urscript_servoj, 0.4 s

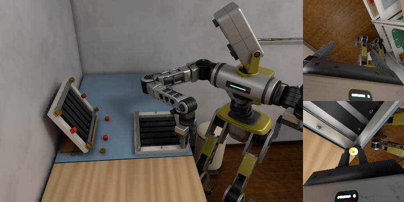R joints 81 34 -81 113 -95 96 166, 381 -93 45, 0 0 -100, -100 -5 0, 25. L joints 125 75 -91 124 117 -111 50, 300 300 222, 0 0 -100, -7 -100 0, 110. Torso joints 327. Base. Camera 1129 361 818, -64 -56 -53, -66 75 0
servoj([1.4121, 0.5873, -1.4169, 1.9786, -1.6667, 1.6818, 2.8947]) # right
rq_move(198) # right
servoj([2.1807, 1.3062, -1.5848, 2.1603, 2.0438, -1.9435, 0.8768]) # left
rq_move(0) # left
set_torso([0.327])
set_base([0.000, 0.000, 0.0000])

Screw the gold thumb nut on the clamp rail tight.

servoj([1.4149, 0.5875, -1.4202, 1.9783, -1.6649, 1.6793, 2.7237]) # right
rq_move(163) # right
